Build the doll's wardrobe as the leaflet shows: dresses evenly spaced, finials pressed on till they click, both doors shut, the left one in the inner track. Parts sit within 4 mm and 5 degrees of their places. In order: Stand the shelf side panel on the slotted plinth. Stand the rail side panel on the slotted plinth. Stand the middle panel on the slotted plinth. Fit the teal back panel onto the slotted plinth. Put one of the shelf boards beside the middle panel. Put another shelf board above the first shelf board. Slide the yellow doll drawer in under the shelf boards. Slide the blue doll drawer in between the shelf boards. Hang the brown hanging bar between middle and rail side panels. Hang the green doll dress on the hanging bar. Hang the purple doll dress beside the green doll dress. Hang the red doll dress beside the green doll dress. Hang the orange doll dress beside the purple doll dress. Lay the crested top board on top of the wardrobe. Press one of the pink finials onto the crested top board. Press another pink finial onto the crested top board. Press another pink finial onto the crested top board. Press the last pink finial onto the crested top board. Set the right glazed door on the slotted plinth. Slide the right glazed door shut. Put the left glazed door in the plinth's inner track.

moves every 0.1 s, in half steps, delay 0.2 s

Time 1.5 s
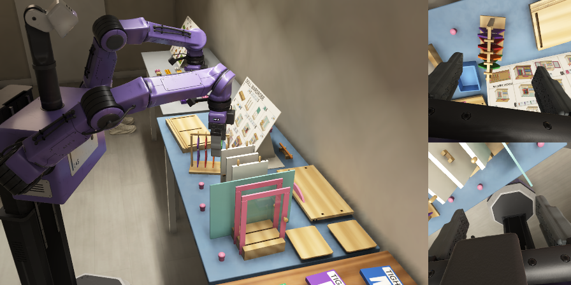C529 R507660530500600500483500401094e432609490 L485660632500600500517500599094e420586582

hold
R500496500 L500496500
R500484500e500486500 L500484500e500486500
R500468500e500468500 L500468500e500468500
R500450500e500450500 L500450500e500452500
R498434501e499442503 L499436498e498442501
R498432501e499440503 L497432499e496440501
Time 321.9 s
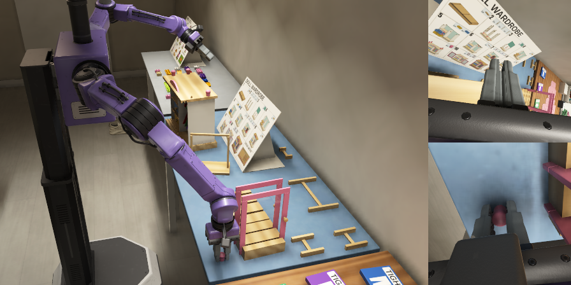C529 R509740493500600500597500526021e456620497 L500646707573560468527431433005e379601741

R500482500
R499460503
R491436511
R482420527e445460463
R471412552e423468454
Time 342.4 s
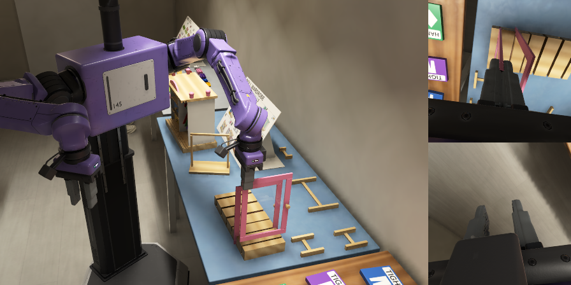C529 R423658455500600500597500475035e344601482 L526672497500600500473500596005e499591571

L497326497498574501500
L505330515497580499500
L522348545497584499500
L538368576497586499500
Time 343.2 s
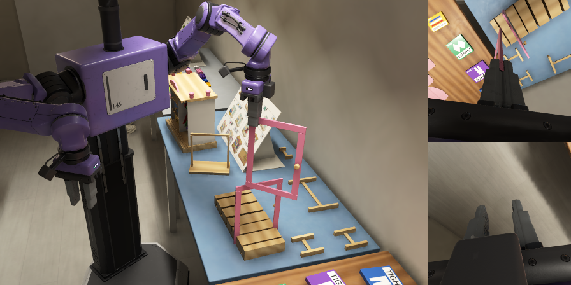C529 R423658455500600500597500475035e344601482 L531626507499600498550502587005e501574584

L577440653499580498500
L575440654499580498500
L572442651497580499500
L568444644497576499500
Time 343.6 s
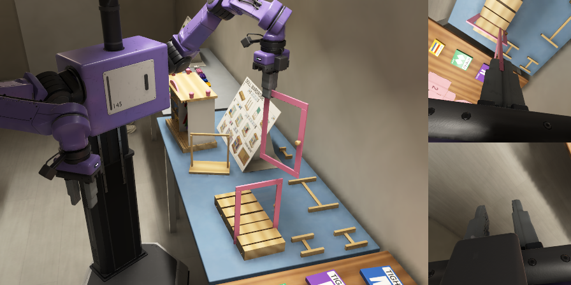C529 R424658455500600500597500475035e344601482 L543615530499600497582503558005e510566606

L557454620497564499500
L541466592499548498500
L525480555499530498500
Le510508522
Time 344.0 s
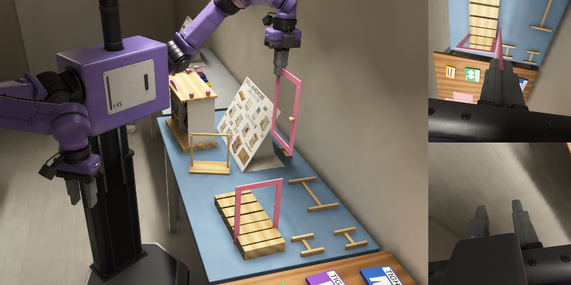C529 R424658456500600500597500475035e344601482 L552607551498600496597503522005e515566625

hold
hold
hold
hold
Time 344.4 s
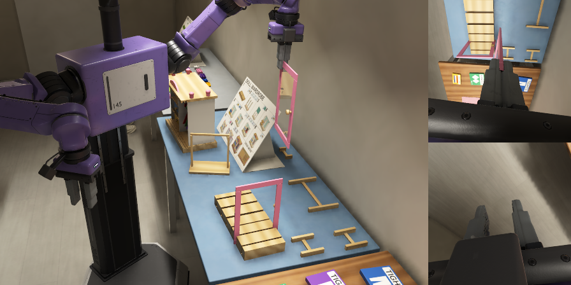C529 R423658455500600500597500475035e344601482 L554605556498600496599502513005e517567631

hold
hold
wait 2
L498500501
hold
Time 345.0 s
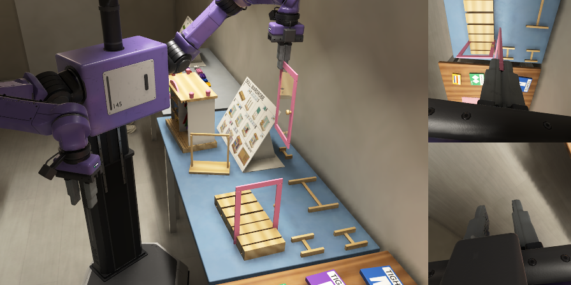C529 R423658455500600500597500475035e344601482 L554605556498600496599502513005e517568631

hold
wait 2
B500500504
B500500517
B500500536
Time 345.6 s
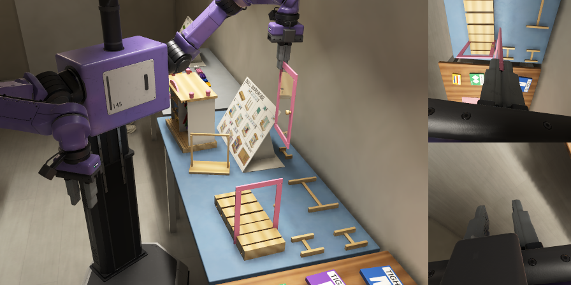C529 R423658455500600500597500475035e344601482 L554605556498600496599502513005e517568631

R503498503 L503498503 B500500553
R506498504 L504500507 B500500564
R506498504 B500500568
B500500566
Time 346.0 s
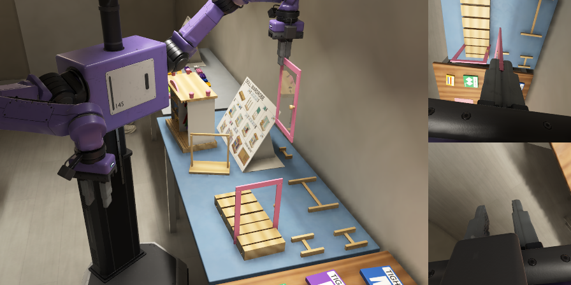C529 R435658457500600500599500483035e354601476 L557605568499600497598502521005e514568640

L498498501 B500500556
B500500542
B500500523
R497500497 L498498494 B500500510
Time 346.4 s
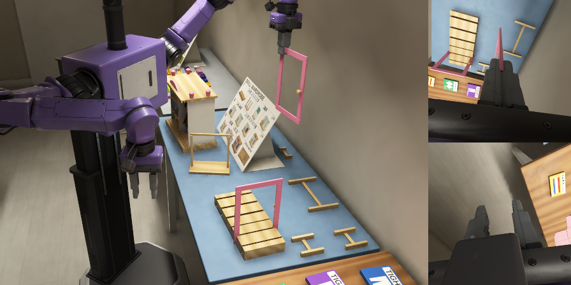C529 R462658465500600500600500502035e378601468 L561605597499600496592502539005e504568659

R495500497 B498500508
L498498494 B495500516
B492500527
R499498504 L498498507 B490500537
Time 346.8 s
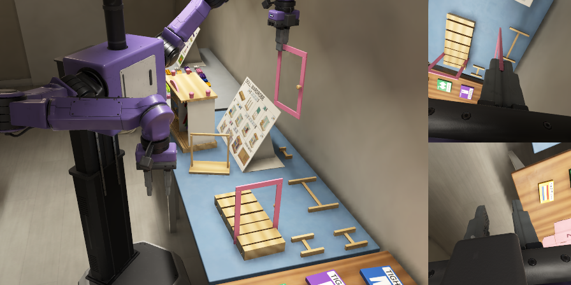C529 R468658467500600500600500506035e384601467 L560605604499600496590502543005e501568663

B487499546
R503498503 B485499554
L499498503 B483499561
L496498501 B482499566
